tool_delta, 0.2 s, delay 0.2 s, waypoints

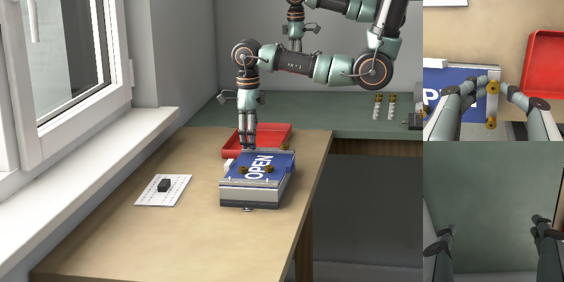R 264 505 2370, 0 100 0, -26 0 -97, 126, tips 0 -75 146, 12 74 147, -12 74 147. L 71 580 1775, 0 100 0, 25 0 97, 21, tips 0 20 146, 12 -17 147, -12 -18 146. Base. Camera 664, -2 31 95, 100 5 0

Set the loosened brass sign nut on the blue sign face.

R501500500500500500500 L500500500500500455497t500501500i500506500m500503500 B500500500
